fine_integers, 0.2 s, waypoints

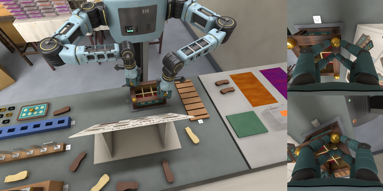R 343 -72 93, 4 9 -99, -90 43 0, 20, tips 19 -18 131, 19 18 131, -19 8 128, -19 -7 127. L 447 61 93, -1 -10 -99, 100 -7 0, 20, tips 19 18 130, 19 -18 131, -19 -8 128, -19 8 127. Base. Camera 840 -119 691, -56 11 -82, 20 98 -1
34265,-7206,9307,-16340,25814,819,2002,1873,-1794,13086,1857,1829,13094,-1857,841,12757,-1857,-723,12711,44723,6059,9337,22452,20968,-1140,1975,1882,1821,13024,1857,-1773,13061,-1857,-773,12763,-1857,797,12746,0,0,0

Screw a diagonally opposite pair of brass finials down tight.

35123,-7997,9307,-7665,29465,387,627,1888,-1028,12858,1857,739,12758,-1857,847,12777,-1857,-805,12702,43784,6457,9337,28065,13113,-1430,548,1879,1183,12812,1857,-629,12671,-1857,-727,12759,-1857,751,12743,-17,-11,1
